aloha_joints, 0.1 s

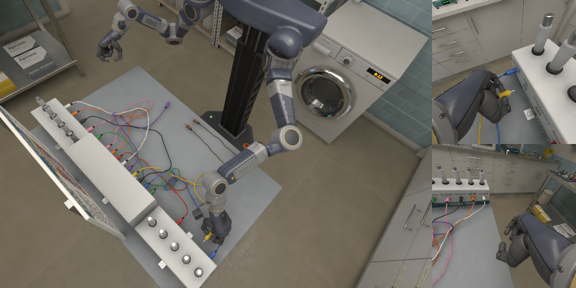R joints 87 38 -52 114 45 -88 34, 441 -399 131, 24 35 -91, 82 -58 0, 10, tips 17 29 107, 17 65 108, 7 44 74, -10 41 66, -21 39 60. L joints 43 72 -81 54 36 -73 117, 669 436 44, 42 -13 -90, 0 -99 14, 2, tips 18 -34 106, 19 -58 107, 7 -45 63, -10 -43 56, -22 -42 51. Torso joints 577. Base. Camera 804 471 982, -41 -26 -88, -68 73 10
[0.753, 1.261, -1.417, 0.942, 0.623, -1.271, 2.033, 0.03, 0.018, -0.034, 0.106, 0.019, -0.058, 0.107, 0.007, -0.045, 0.063, -0.010, -0.043, 0.056, -0.022, -0.042, 0.051, 1.512, 0.665, -0.914, 1.983, 0.777, -1.534, 0.585, 0.10, 0.017, 0.029, 0.107, 0.017, 0.065, 0.108, 0.007, 0.044, 0.074, -0.010, 0.041, 0.066, -0.021, 0.039, 0.060, 0.577, 0.000, 0.000, 0.000]

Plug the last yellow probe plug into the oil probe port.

[0.683, 1.278, -1.398, 0.834, 0.640, -1.255, 1.996, 0.00, 0.018, -0.037, 0.104, 0.020, -0.053, 0.104, 0.007, -0.044, 0.064, -0.010, -0.043, 0.056, -0.021, -0.042, 0.051, 1.511, 0.665, -0.914, 1.983, 0.777, -1.534, 0.585, 0.11, 0.017, 0.029, 0.106, 0.018, 0.065, 0.108, 0.007, 0.044, 0.074, -0.010, 0.041, 0.065, -0.021, 0.039, 0.060, 0.577, 0.000, 0.000, 0.000]
